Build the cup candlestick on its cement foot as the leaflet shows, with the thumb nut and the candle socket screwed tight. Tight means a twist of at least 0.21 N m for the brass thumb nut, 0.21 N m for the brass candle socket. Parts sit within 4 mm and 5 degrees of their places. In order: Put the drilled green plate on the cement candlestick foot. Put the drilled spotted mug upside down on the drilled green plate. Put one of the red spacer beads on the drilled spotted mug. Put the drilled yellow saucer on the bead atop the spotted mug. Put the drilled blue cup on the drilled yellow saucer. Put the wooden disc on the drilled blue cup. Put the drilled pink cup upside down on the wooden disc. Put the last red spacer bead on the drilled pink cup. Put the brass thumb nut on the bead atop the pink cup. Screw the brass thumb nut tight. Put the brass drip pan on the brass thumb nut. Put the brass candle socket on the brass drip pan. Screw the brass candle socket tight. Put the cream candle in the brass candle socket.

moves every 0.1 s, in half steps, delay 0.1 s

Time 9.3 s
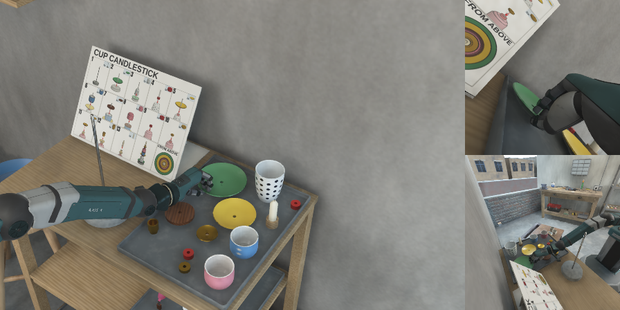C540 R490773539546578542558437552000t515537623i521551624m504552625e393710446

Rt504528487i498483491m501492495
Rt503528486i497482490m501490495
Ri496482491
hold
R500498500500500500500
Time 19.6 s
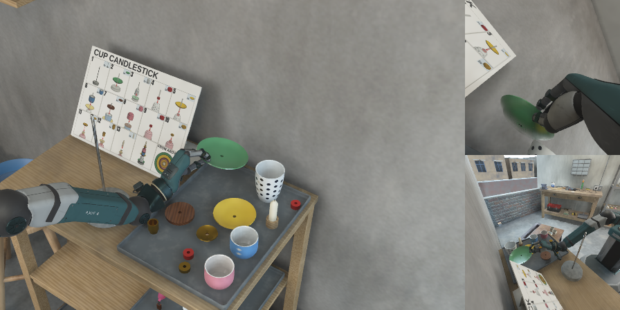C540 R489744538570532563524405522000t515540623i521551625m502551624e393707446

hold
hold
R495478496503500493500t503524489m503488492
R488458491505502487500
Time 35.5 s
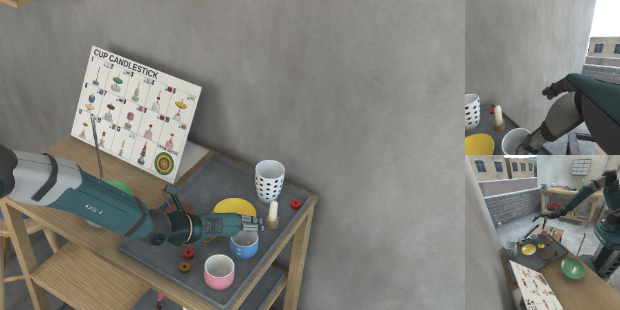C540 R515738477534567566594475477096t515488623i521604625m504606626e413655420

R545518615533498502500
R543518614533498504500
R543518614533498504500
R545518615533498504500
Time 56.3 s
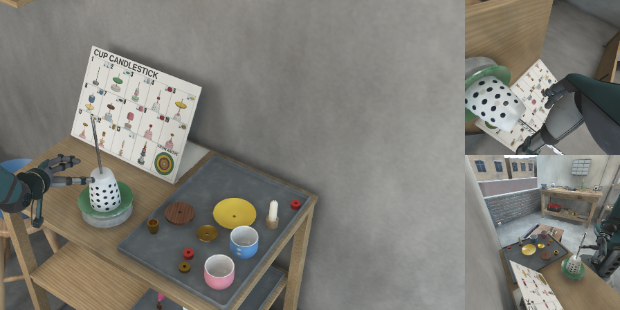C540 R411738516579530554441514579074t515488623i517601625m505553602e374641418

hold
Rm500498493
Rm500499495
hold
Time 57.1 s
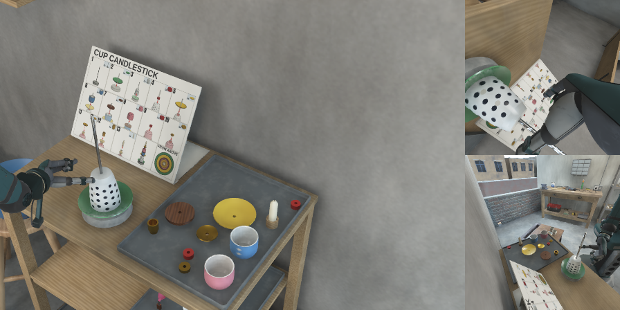C540 R412738515579532552442513580067t515489623i516600625m506543574e373641417

R554462441503530531500t500512500i500493499
R564458432506536534500t500510500i500494499
R569458430508540537500t500511500i500490500
R569464434509542538500t500511500i500489500
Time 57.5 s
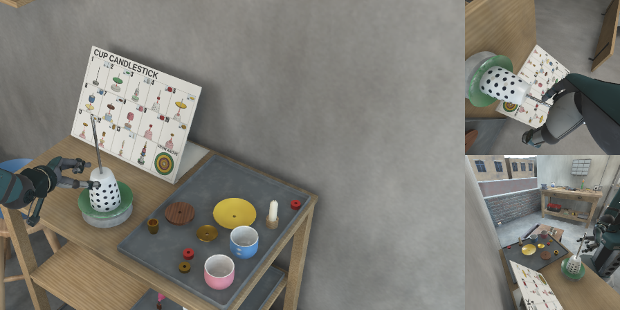C540 R422731503580547538458500591043t515508625i515588626m506543574e369639402

R569472440509542538500t500509500i500489500
R568484449512542536500t500502499i500497499
R566494454512540536500t500501500i500496500
R565504462515540535500i500496500
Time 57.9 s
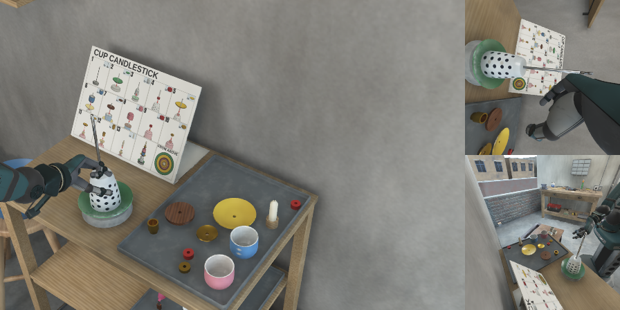C540 R437726489570569517492483598026t515518624i515576625m506543574e364639394

R564512466516540536500t501507499i501490499m500500498
R561520474516540536500t500503500i500497500m500501500
R560524477516540536500t500501500i500502500
R560532482517540534500
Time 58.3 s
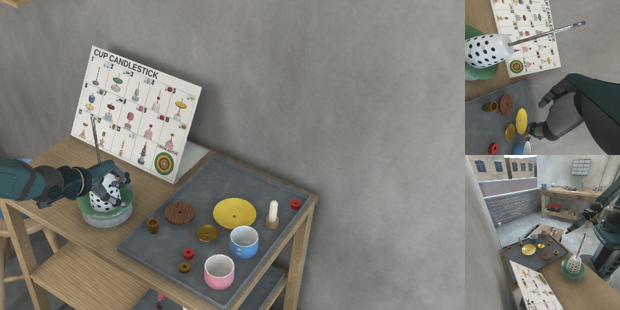C540 R447728484555583509522475594019t516522624i516569625m506543573e367639398

R559538486520540533500t500498500m500500501
R555544489520540533500t500499500
R554548492520540533500
R553550494520540531500
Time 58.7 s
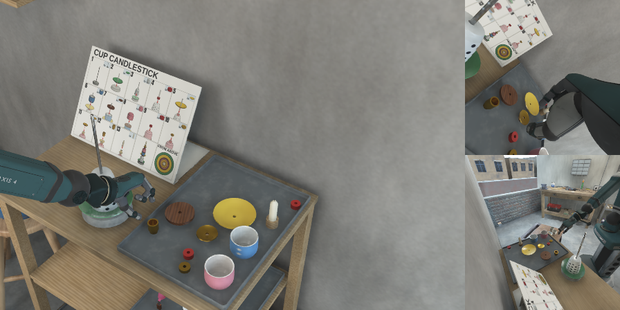C540 R458737481534594508555474580024t515520624i516574625m506544574e376640406

R554550492520540531500
R553550490520540531500
R552552492521540529500
R552552492521542529500
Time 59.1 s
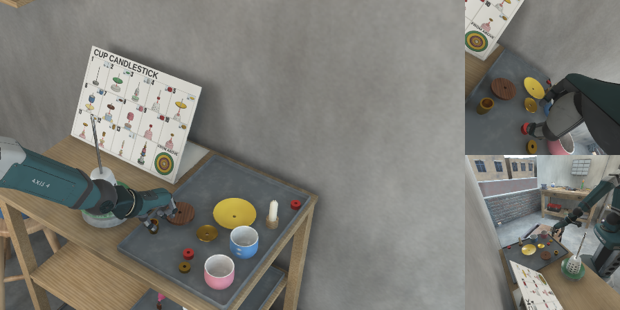C540 R468748481513598515581481556024t515520624i516574625m506544574e388643414

R550552491522542527500
R546546491519538524500
R540540491516532521500
R531530492511524515500
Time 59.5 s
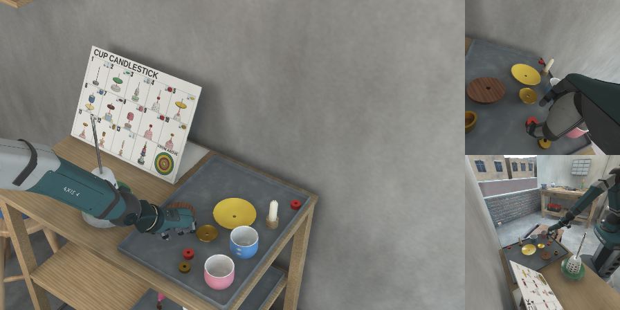C540 R478758480499596528596493527024t515520624i516574625m506544574e400648420

R519520494507516509500
R510510495505510504500
hold
R501500498500500500500
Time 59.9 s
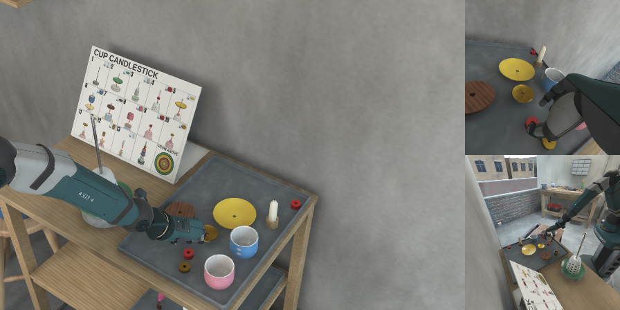C540 R483763480495594534599500513024t515520624i516574625m506544574e405652422

hold
hold
R501514498
R500530500
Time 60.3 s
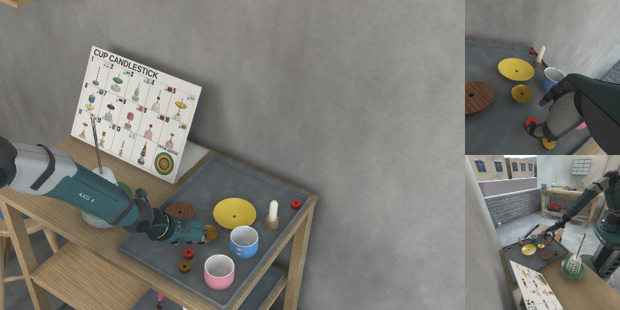C540 R483763480495594534599500514024t515520624i516574625m506544574e405652422

R500540500
R500540500
R501536498
R500528500
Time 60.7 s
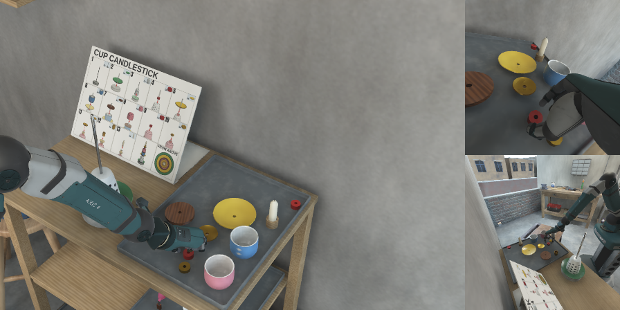C540 R483771480495594534599500514024t515520624i516574625m506544574e409655424

R500516500
hold
hold
Rt500505500i500495500
hold
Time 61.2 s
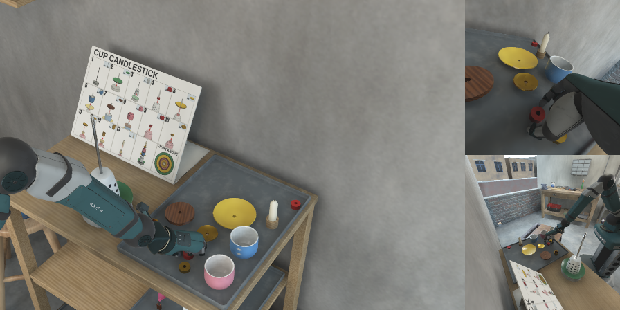C540 R483774480495594534599500514024t515520624i516574625m506544574e412657426

Rt500505500
Rt500504500i500495500
Rt500504500
Rt500504500i500495500
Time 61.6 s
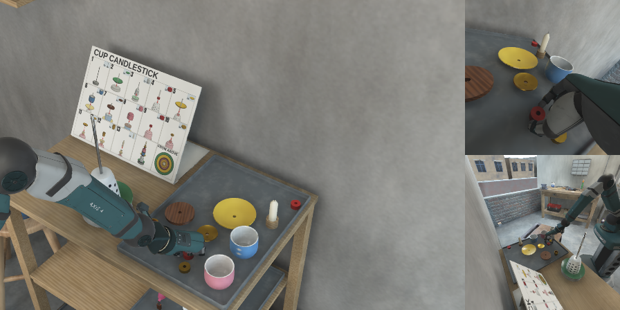C540 R483774480495594534599500514015t515526624i516569625m506544574e412657426

Rt500504500i500495500
Rt500502499i500497499
Rt500506498i500493498m500500498
Rt500511497i501489497m500500497
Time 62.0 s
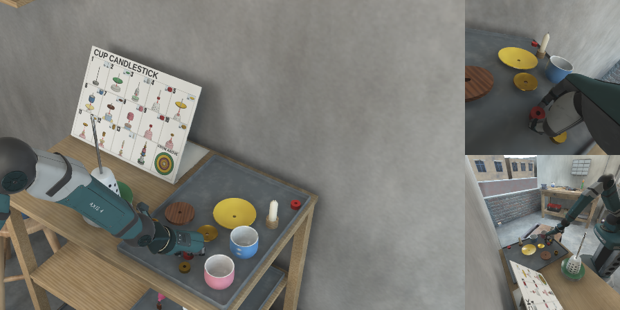C540 R483774480495594534599500514012t515528625i516566626m506544574e412657426

Ri501490497m500500497
Rt501512497i502489497m500500497
Rm500500497
Rm500500497
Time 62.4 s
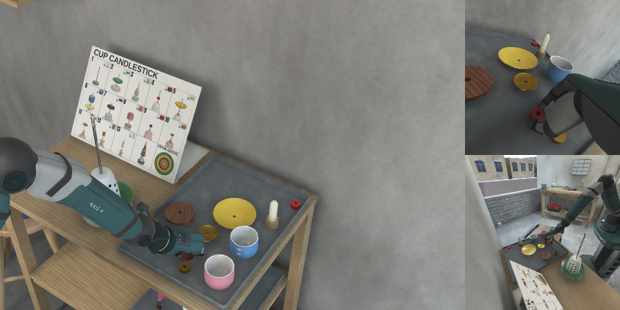C540 R483774480495594534599500514011t515528624i515564625m506544571e412657426

Rm500500497
R500496500
R500478500m500500497
R498456499
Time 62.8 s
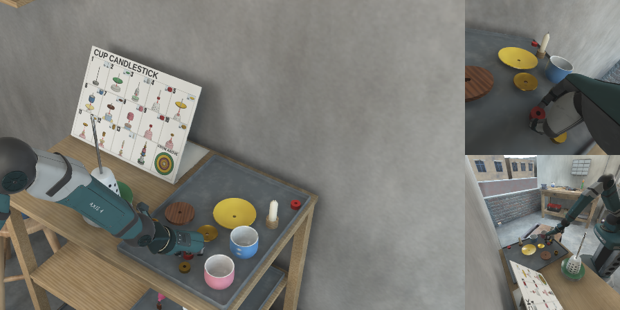C540 R483774480495594534599500514011t515528624i516564625m506544567e411656425

R495432502m500500497
R489418507500498500500
R478412518500494500500
R465412525500490500500m500501498
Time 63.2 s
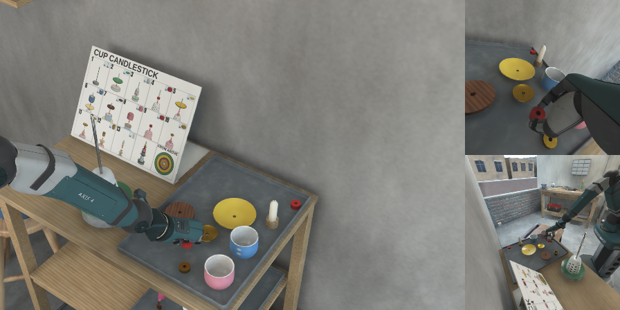C540 R482761480495594534599500514011t515528624i516564625m506544564e404651421

R453406536500488500500
R444400541499486502500
R441396544499486502500
R440396546499486502500
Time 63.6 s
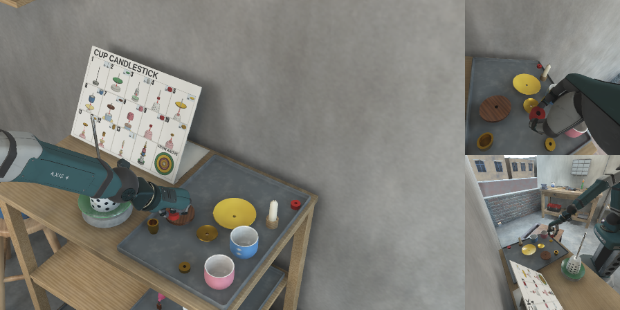C540 R472741486493594533598500522011t515528624i516564625m506545562e391644415

R439394548500484500500
R439396548500484500500
R438396547500484500500
R438396547499484502500
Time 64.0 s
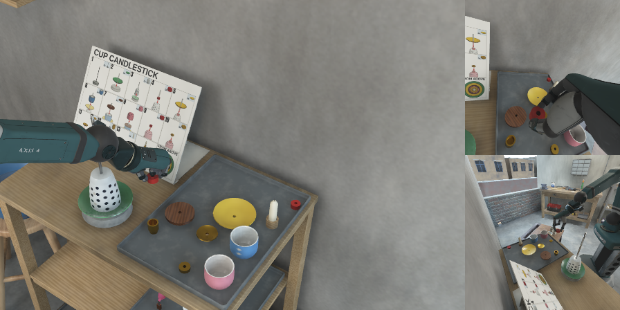C540 R460719495489594532595500533011t515528624i516564625m506545562e379640409

R434398550499484502500
R430406555500482500500
R419422562500478500500
R411440567502476501500
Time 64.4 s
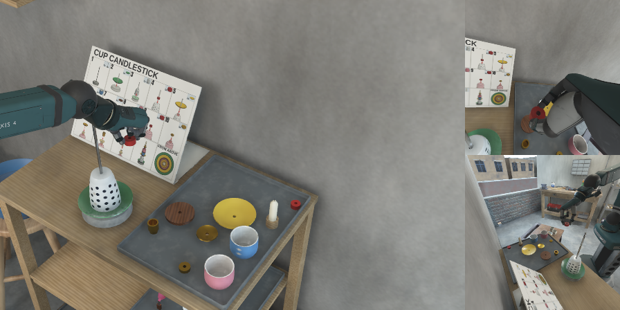C540 R447698504485594530590500544011t515528624i516564625m506545562e374639405

R412464565502478501500
R418486559501480503500
R436498546499484502500
R455504534500490500500
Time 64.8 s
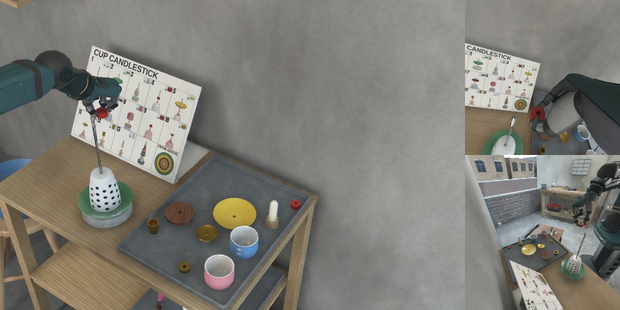C540 R427689517480594527581500559011t515528624i516564625m506545562e373639407

R476504519502494501500
hold
hold
R497502501
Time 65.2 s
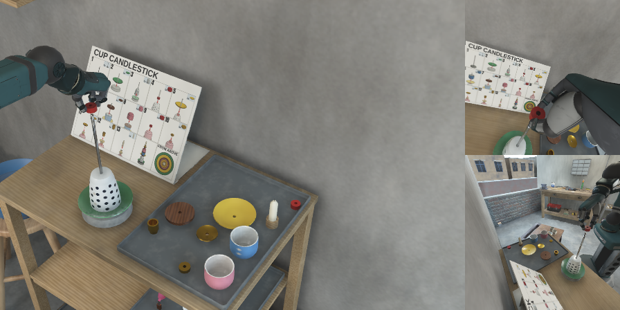C540 R423690520479594527579500561011t515528624i516564625m506545562e373639408

hold
R497508501
R497514501500498500500
R497518501
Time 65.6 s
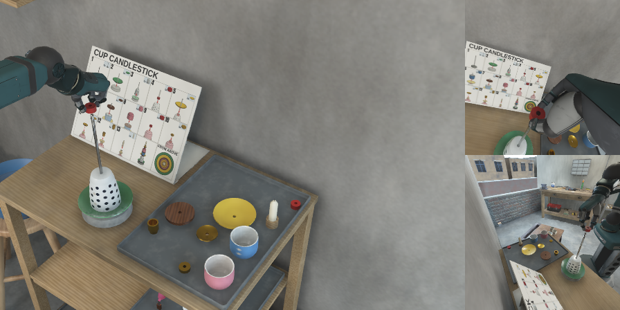C540 R423691521479594527579500562011t515528624i516564625m506545562e372639408

R500516500501498498500
R500514500
R500512500500500500500
R500510500
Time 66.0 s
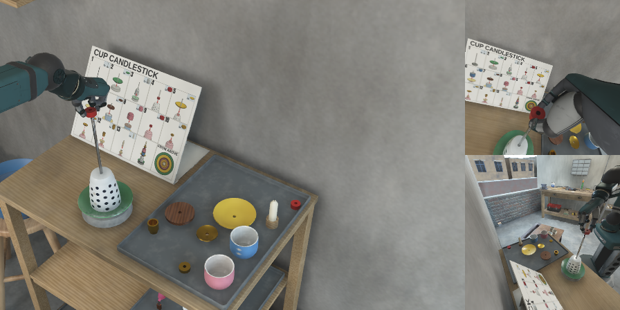C540 R423694521480594527578499563011t515529624i516564625m506545562e373640408

R500504500
hold
hold
R500514500
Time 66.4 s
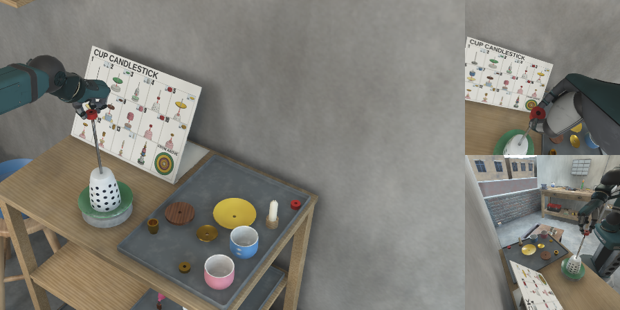C540 R423695521479594527578499562011t515529624i516564625m506545562e373640408

R500528500t503512497i501489497
R500536500
R498538499
R498548499
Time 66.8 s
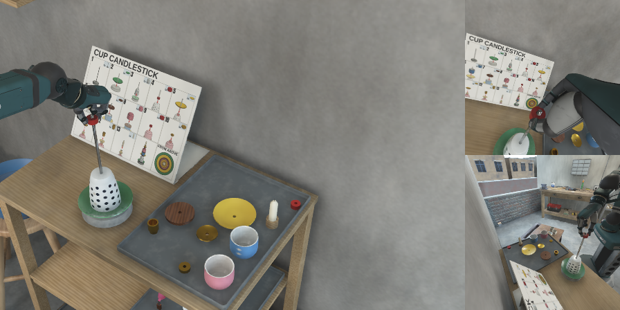C540 R423701521479594527578499562011t516529624i515564625m506545562e373640409

R500560500
R500576500t501511498
R500586500
R500590500
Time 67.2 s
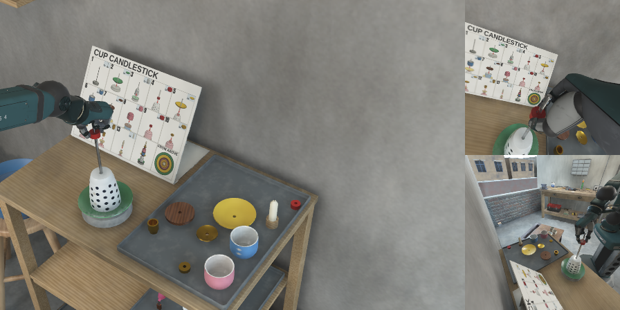C540 R423715521479594527578499562011t516529624i515565625m506545562e375640412

R500590500
R500588500
R500580500
R498562499
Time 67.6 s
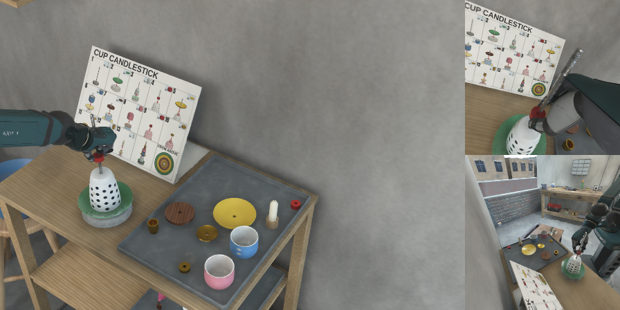C540 R423733521479594527578500562011t516529625i515565625m506545562e378642419

R498542499
R500522500t500511497
hold
hold
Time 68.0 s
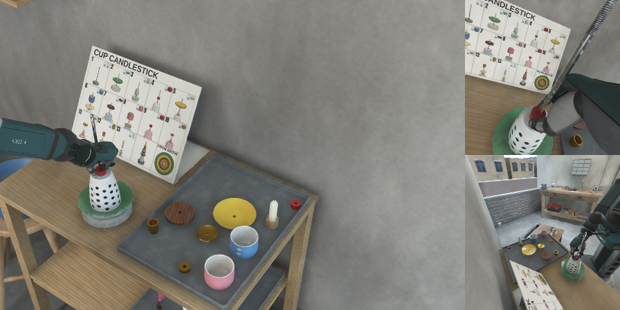C540 R423741521479594527578499562011t516529625i515565625m506545562e380643421

hold
Rt500505499i501494499
Rt500501500i500500501
Rt500498500i500502500
Rt500496500i500504500
Rt500489500i500510499m500500502
Rt499486500i500512499m500498507
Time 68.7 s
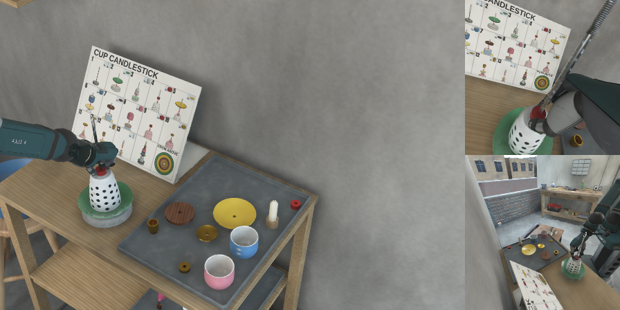C540 R423741521479594527578499562014t516528624i515568626m506545562e380643421

Rt499486500i500511499m500498508
Ri500503500m500499507
Rt500499500i500498501m500501505
Rt500503500m500501504
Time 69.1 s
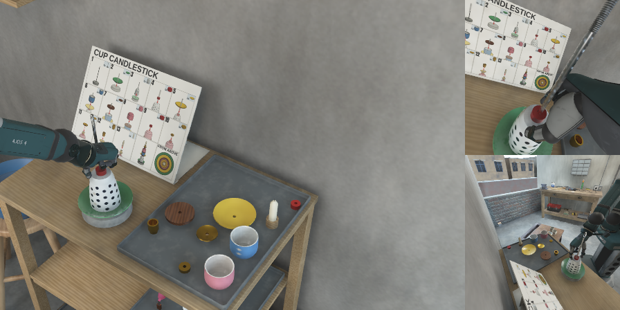C540 R423741521479594527578499562032t515513624i515578625m506543572e380643422

Ri500498500
hold
hold
R509488488500502500500
R518480475500506500500
